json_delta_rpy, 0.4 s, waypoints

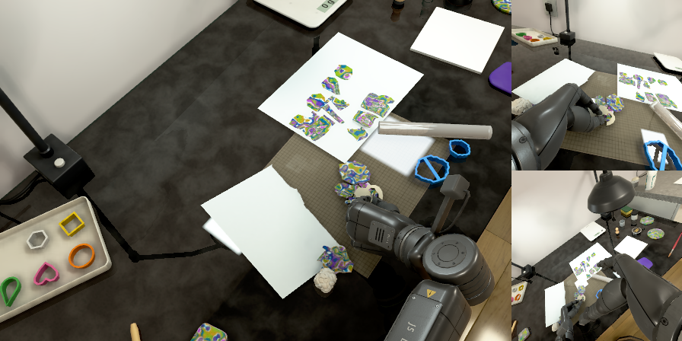R 480 -57 314, 16 76 -63, 88 -40 -25, 96, tips 15 -12 123, 21 106 124, 4 106 125, -13 107 122, -28 104 102. L 519 132 16, 55 -43 -71, -62 -79 0, 0, tips 15 -39 125, 17 -53 126, 6 -44 71, -10 -41 63, -21 -39 57. Camera 253 416 713, 51 -17 -85, -43 -90 -8

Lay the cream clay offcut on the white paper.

{"right": {"rotation": {"roll": -0.1, "pitch": -0.1, "yaw": 0.0}}, "left": {"position": {"x": 0.2, "y": 0.1, "z": 11.0}, "thumb": {"thumb_x": 0.0, "thumb_y": -4.8, "thumb_z": -1.8}, "index": {"index_x": 0.9, "index_y": 6.1, "index_z": -2.0}, "middle": {"middle_x": 0.0, "middle_y": 0.0, "middle_z": -0.2}, "ring": {"ring_x": -0.1, "ring_y": -0.2, "ring_z": -0.1}, "little": {"little_x": 0.3, "little_y": 0.0, "little_z": -0.2}}}
